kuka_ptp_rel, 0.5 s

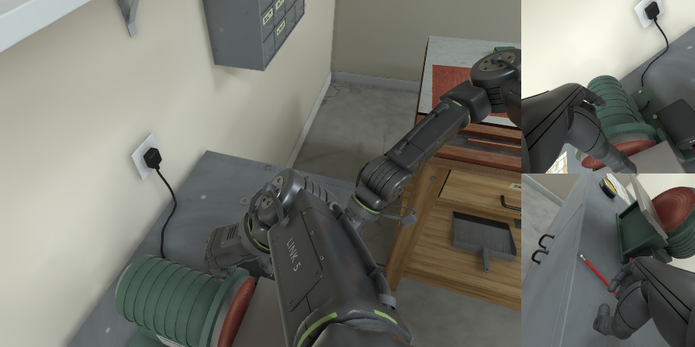R joints 30 79 -61 125 57 -34 -3, 396 -254 43, 10 -8 -99, 62 79 0, 10, tips 14 23 90, 15 56 91, 5 37 63, -8 34 56, -18 33 50. L joints 116 -3 -119 82 82 -61 90, 560 -100 232, 0 0 -100, -100 0 0, 61, tips 13 11 103, 13 -89 104, 6 -37 63, -9 -33 55, -18 -32 51. Torso joints 810. Camera 432 153 719, 19 -66 -72, -98 -20 -8

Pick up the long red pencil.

R: PTP_REL {A1 0.40, A2 -6.02, A3 0.06, A4 -0.80, A5 -5.84, A6 -4.35, A7 4.94}
R: GRIP(10.7)
L: PTP_REL {A1 -0.07, A2 0.01, A3 -0.04, A4 -0.06, A5 -0.03, A6 0.06, A7 -0.03}
L: GRIP(60.7)
